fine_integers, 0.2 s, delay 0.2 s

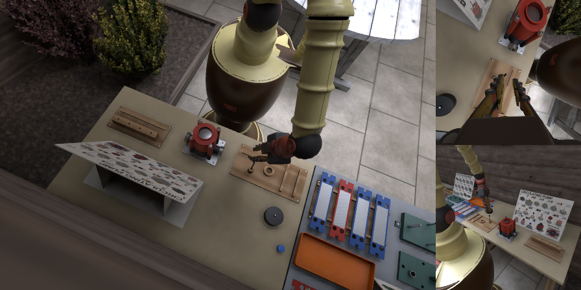R 430 183 954, -18 -29 -94, -87 -39 29, 21. Base. Camera 827 124 1756, -41 -9 -91, -39 92 8
43026,18275,95405,23683,-14844,-29,2101,0,0,0

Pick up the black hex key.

43507,18006,94139,20223,-23118,-119,2100,21,9,3
